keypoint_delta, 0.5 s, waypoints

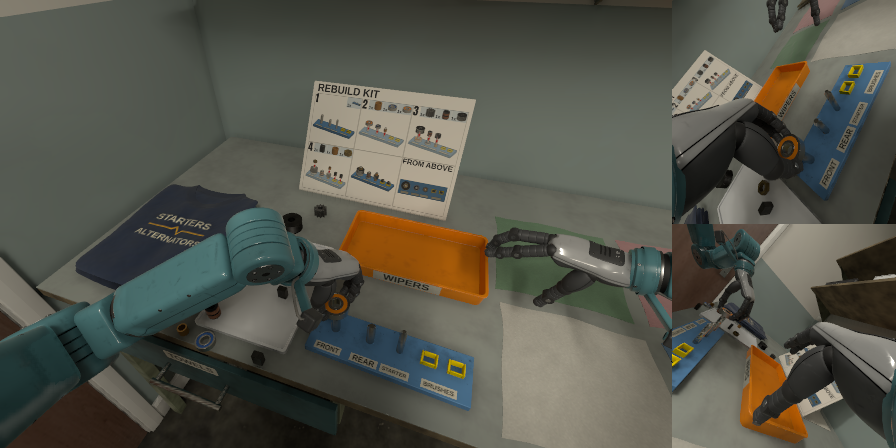R 296 406 336, -49 82 31, -69 -57 44, 96, tips 15 -12 123, 21 106 124, 4 106 125. L 2 449 312, 0 100 0, -73 0 -69, 39, tips 15 -19 124, 21 -73 125, 4 -73 125. Base. Head 20 41. Camera 546, 0 66 75, 100 0 0

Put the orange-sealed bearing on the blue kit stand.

R500500500t500500500i500500500 L500520500511500510490500491t501480496i499513497m500507498 B500500500
